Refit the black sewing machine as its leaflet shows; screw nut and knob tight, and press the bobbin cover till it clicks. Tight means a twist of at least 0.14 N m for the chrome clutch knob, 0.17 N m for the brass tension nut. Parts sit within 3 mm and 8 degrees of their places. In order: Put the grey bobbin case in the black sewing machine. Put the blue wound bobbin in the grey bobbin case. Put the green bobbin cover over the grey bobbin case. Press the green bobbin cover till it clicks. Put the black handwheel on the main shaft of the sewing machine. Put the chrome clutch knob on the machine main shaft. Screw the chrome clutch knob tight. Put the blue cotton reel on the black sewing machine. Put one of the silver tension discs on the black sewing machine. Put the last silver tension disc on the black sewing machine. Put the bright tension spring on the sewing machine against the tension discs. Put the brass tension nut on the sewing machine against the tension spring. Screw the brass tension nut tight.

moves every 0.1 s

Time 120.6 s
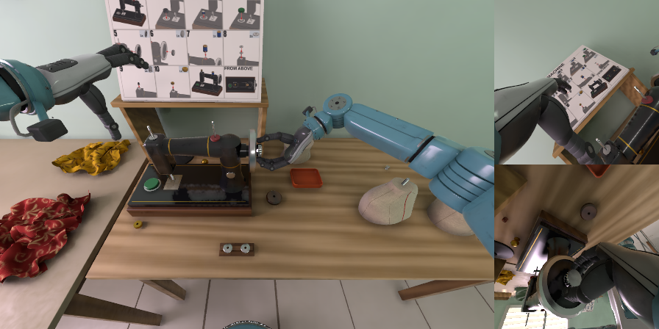C546 R512584346400501500500592461040t516520624i524575626m506574626e597556293 L443544339518581556474559423096t515532611i521376611m504375612e370536251 E500546

R500500500554500500500
R501500500554500500500t499500500i500499500
R501501500554500500500t499500500
R500501500554500500500m501500500
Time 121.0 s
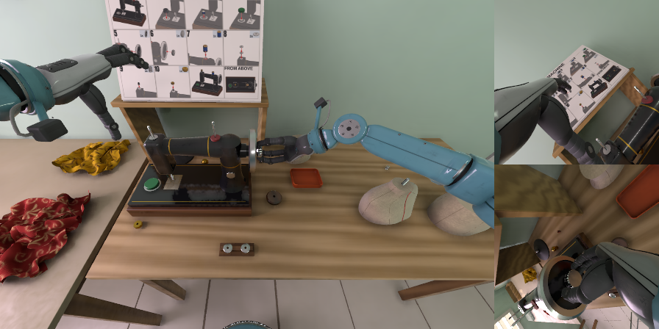C546 R512584347400501500501593537041t516519624i524575626m506575626e610560284 L443544339518581556474558423096t515532611i521376611m504375612e370536251 E500546

R500501500554500500500e515513482
R500500499554500500500
R500500498554500500500
R499500499553500501500
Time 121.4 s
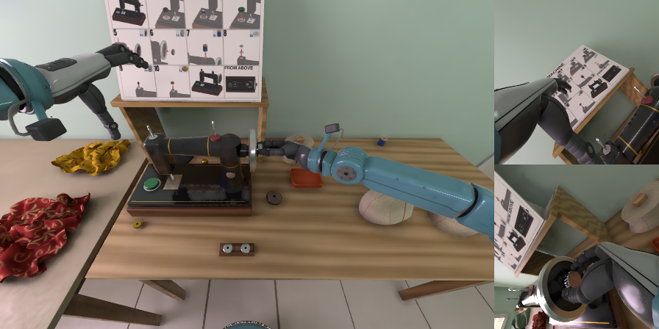C546 R512583346400501500501539592041t515519624i524575626m507575626e614568276 L443543338518581556474558423096t515532611i521376611m504375612e370536251 E500546

R500501500553500501500
R500501501554500500500
R500502501554500500500
R500502501553500501500
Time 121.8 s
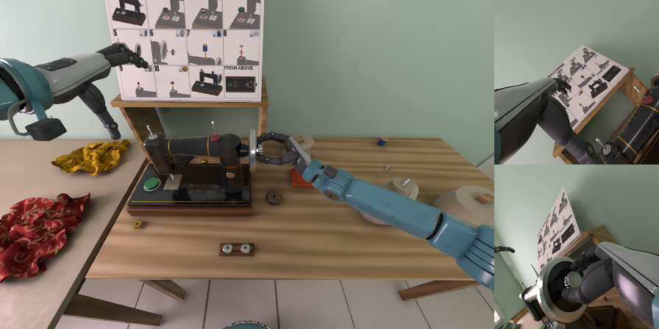C546 R512583346400501500499471596041t515519624i524575626m507575626e607581273 L443543338518581556474558423096t515532611i521376611m504375612e370536251 E500546

R500502501553500501500
R500501500554500500500e462507522
R500500500553500500500
R499500500538499500500
